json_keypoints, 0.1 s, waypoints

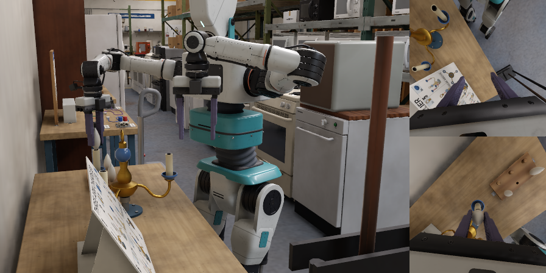R 459 -236 231, 0 0 -100, -95 -33 0, 34. L 380 260 329, 0 0 -100, -71 71 0, 78. Base. Camera 1129 1210 597, -62 -76 -22, -77 63 0
{"right": {"points": [459.5, -236.4, 351.3, 484.8, -227.3, 231.3, 433.7, -244.9, 231.3]}, "left": {"points": [379.6, 260.0, 448.7, 345.3, 294.5, 328.6, 414.4, 225.2, 328.8]}, "base": [0.0, 0.0, 0.000]}

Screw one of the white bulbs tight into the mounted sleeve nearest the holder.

{"right": {"points": [459.4, -237.0, 352.0, 480.0, -245.0, 232.0, 439.3, -228.1, 232.0]}, "left": {"points": [380.3, 258.9, 448.7, 345.7, 294.0, 328.8, 414.8, 224.6, 328.5]}, "base": [-0.3, -0.1, 0.000]}
